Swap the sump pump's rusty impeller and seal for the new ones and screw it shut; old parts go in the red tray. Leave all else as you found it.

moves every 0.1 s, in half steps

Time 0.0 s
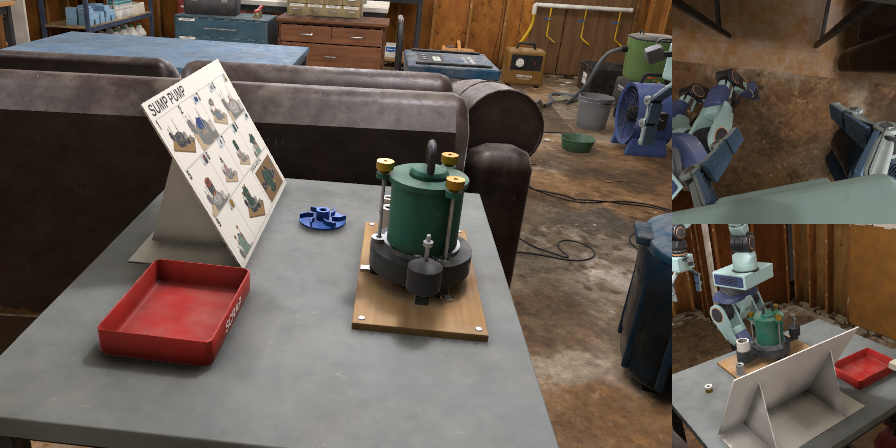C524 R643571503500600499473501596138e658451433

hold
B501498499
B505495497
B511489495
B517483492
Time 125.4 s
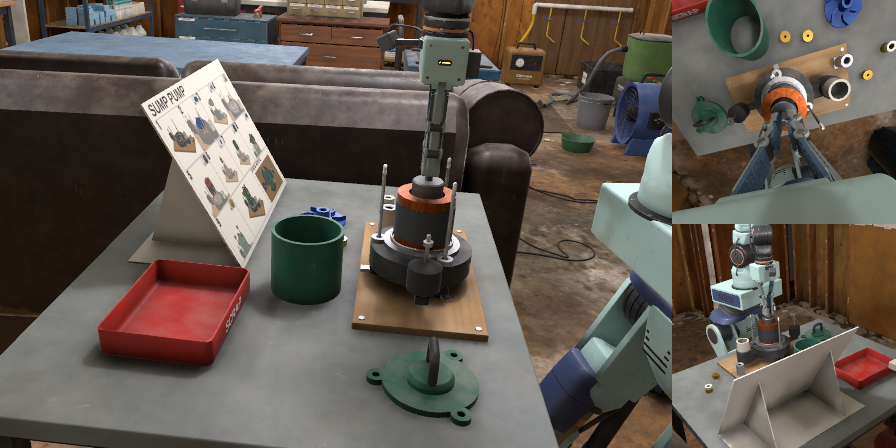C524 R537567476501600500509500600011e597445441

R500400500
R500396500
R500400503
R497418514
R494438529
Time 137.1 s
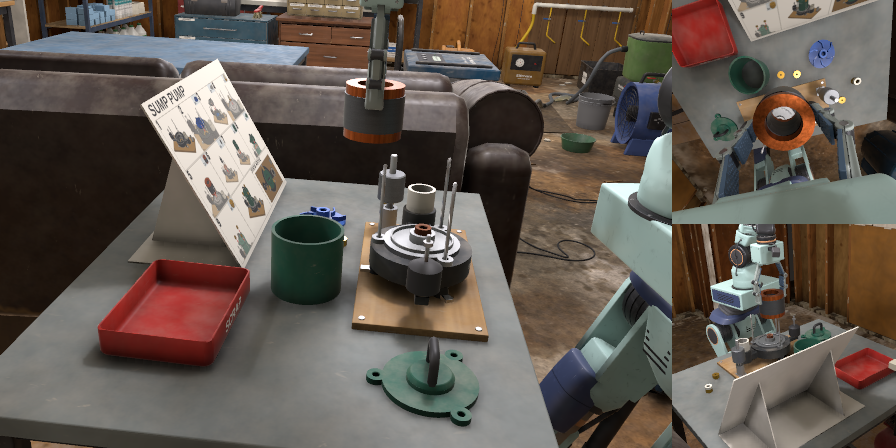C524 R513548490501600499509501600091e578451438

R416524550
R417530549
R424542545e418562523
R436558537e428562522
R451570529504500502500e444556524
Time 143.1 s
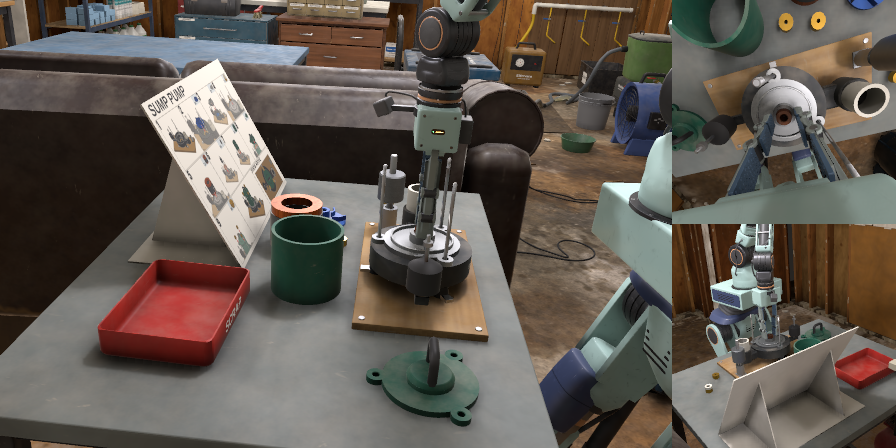C524 R538593476500600500509500600032e574453436

hold
hold
hold
hold
hold
hold
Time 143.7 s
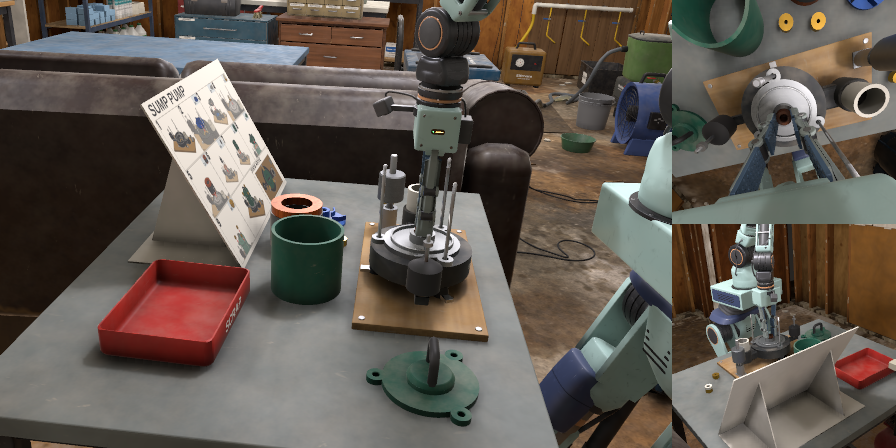C524 R538593476500600500509500600024e574453436

R500480500
R500454500
R501424499
R499402499
R493392495
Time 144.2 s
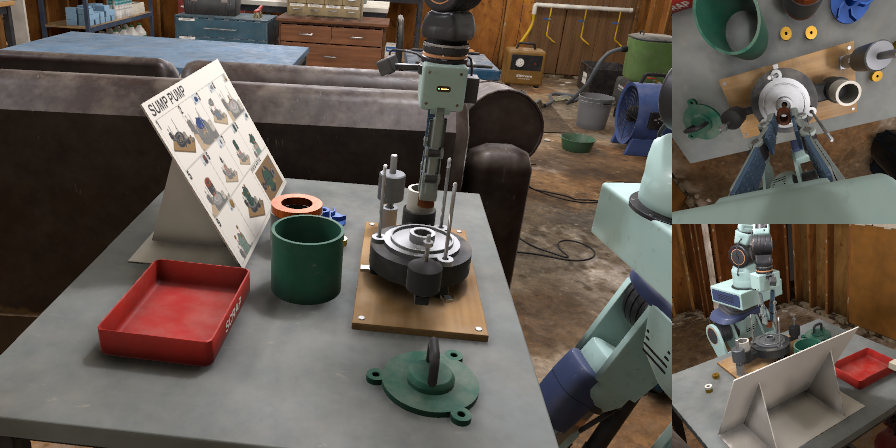C524 R537575476500600500509500600024e588447436

R486396491
R468420480
R446448471
R426484457
R412512448e423524451
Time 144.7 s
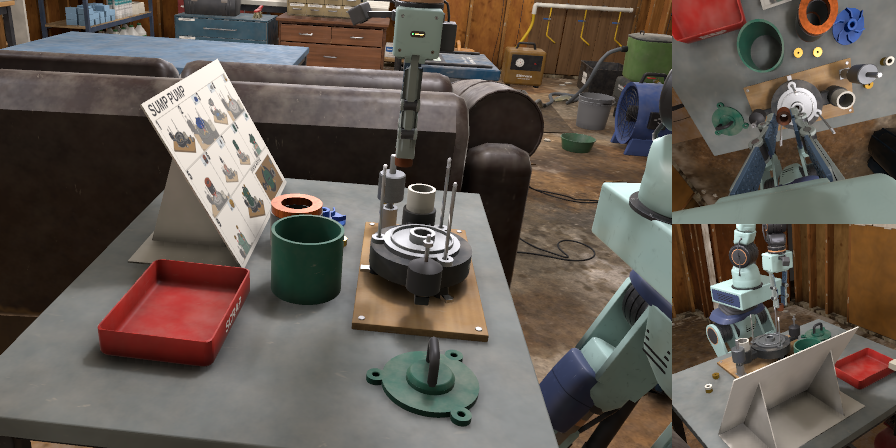C524 R524560468501600500509500600024e594446436

R408532446e413534449
R408542446e414540454
R412544451e422542462
R412544451
R409546448
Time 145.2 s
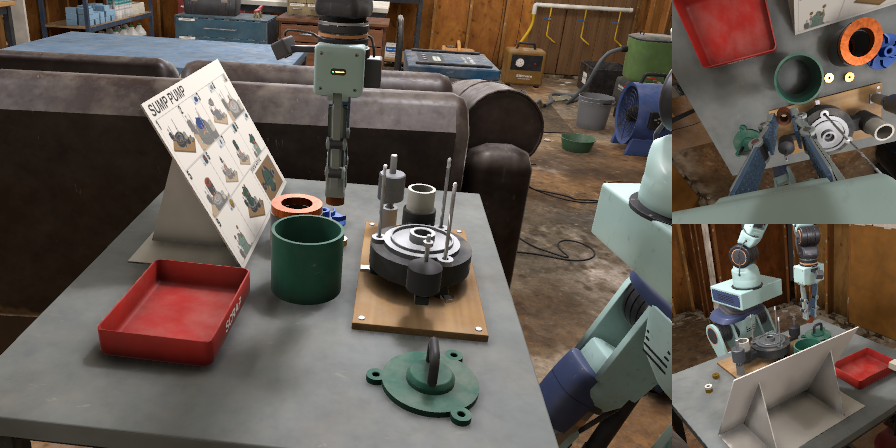C524 R500572453501600500509500600024e571457423

R409546448
R409544448
R410542449
R412544451
R410544449e441572480
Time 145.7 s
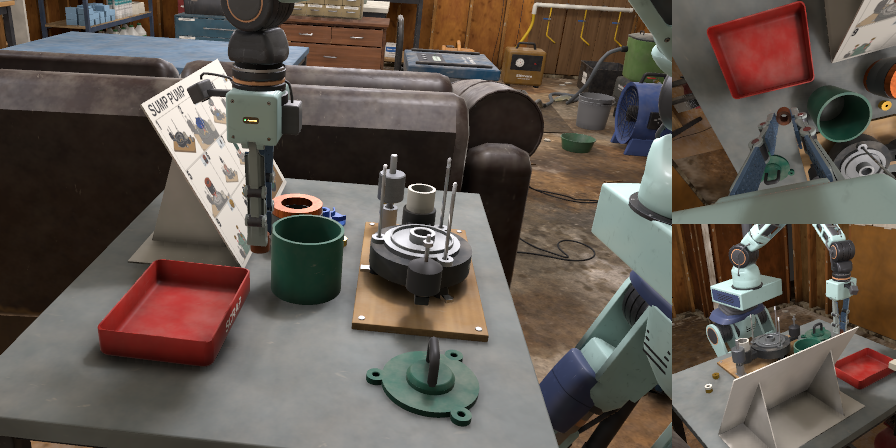C524 R476584439502600500509500600024e552474417

R414542451
R419540452
R436532466
R457520477
R479506489
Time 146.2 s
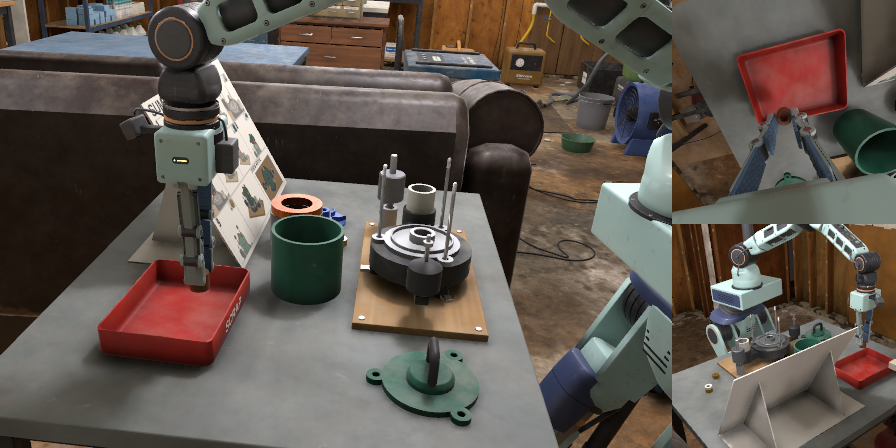C524 R459592429501600500509500600024e540492415

hold
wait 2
R500500500
hold
R499502501
hold
